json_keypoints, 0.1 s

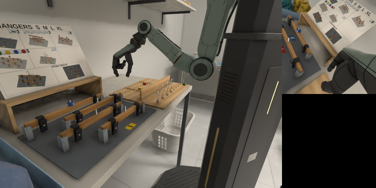R 383 313 145, -1 1 -100, 43 90 0, 21, tips 20 28 149, 20 84 151, 8 52 90, -13 48 80. Base. Camera -429 551 346, 86 -37 -36, -39 -92 2
{"arm": {"points": [383.4, 312.0, 265.1, 373.8, 294.3, 145.0, 391.5, 331.0, 145.1], "thumb": [19.8, 28.4, 149.0], "index": [19.7, 84.3, 150.6], "middle": [8.3, 52.0, 89.8], "ring": [-13.3, 48.2, 79.5]}, "base": [0.0, 0.0, 0.000]}

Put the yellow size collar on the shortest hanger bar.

{"arm": {"points": [413.5, 258.7, 264.0, 402.8, 241.2, 144.0, 424.8, 275.5, 143.9], "thumb": [19.6, 28.3, 149.0], "index": [19.7, 83.9, 150.5], "middle": [8.3, 52.1, 90.0], "ring": [-13.3, 48.1, 79.5]}}
